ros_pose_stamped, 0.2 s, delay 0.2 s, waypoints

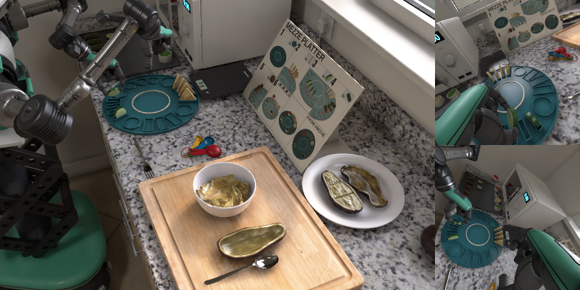R 472 -331 290, 0 0 -100, 50 87 0, 29, tips 16 16 107, 16 78 108, 6 43 75, -10 41 66, -21 39 59. L 378 -137 97, 3 -27 -96, -100 -2 -3, 22, tips 15 -22 124, 15 -72 125, 6 -45 63, -10 -43 56, -22 -42 51. Base. Camera 211 -1401 973, 29 68 -67, 92 -39 0
right_pose: {position: {x: 0.4716, y: -0.3311, z: 0.2897}, orientation: {x: -0.258, y: -0.966, z: 0.002, w: 0.001}}
right_gripper: {position: 0.0294}
right_thumb: {thumb_x: 0.0156, thumb_y: 0.0162, thumb_z: 0.1072}
right_index: {index_x: 0.0164, index_y: 0.0778, index_z: 0.1077}
right_middle: {middle_x: 0.0061, middle_y: 0.0432, middle_z: 0.0746}
right_ring: {ring_x: -0.0097, ring_y: 0.0406, ring_z: 0.0657}
right_little: {little_x: -0.0214, little_y: 0.0389, little_z: 0.0593}
left_pose: {position: {x: 0.3776, y: -0.1366, z: 0.0970}, orientation: {x: 0.705, y: -0.695, z: 0.108, w: 0.088}}
left_gripper: {position: 0.0216}
left_thumb: {thumb_x: 0.0148, thumb_y: -0.0218, thumb_z: 0.1241}
left_index: {index_x: 0.0152, index_y: -0.0720, index_z: 0.1253}
left_middle: {middle_x: 0.0064, middle_y: -0.0446, middle_z: 0.0627}
left_ring: {ring_x: -0.0101, ring_y: -0.0429, ring_z: 0.0563}
left_little: {little_x: -0.0220, little_y: -0.0420, little_z: 0.0512}
base: {forward: 0.0000, left: 0.0000, turn_left: 0.000}

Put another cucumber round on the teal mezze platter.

right_pose: {position: {x: 0.4714, y: -0.3305, z: 0.2903}, orientation: {x: -0.258, y: -0.966, z: 0.002, w: 0.001}}
right_gripper: {position: 0.0290}
right_thumb: {thumb_x: 0.0153, thumb_y: 0.0168, thumb_z: 0.1071}
right_middle: {middle_x: 0.0061, middle_y: 0.0432, middle_z: 0.0742}
right_ring: {ring_x: -0.0097, ring_y: 0.0406, ring_z: 0.0650}
right_little: {little_x: -0.0212, little_y: 0.0389, little_z: 0.0588}
left_pose: {position: {x: 0.3736, y: -0.1525, z: 0.0573}, orientation: {x: 0.730, y: -0.663, z: 0.125, w: 0.106}}
left_gripper: {position: 0.0077}
left_thumb: {thumb_x: 0.0148, thumb_y: -0.0268, thumb_z: 0.1231}
left_index: {index_x: 0.0162, index_y: -0.0660, index_z: 0.1243}
left_ring: {ring_x: -0.0102, ring_y: -0.0431, ring_z: 0.0560}
left_little: {little_x: -0.0214, little_y: -0.0417, little_z: 0.0519}
base: {forward: 0.0000, left: 0.0003, turn_left: 0.000}
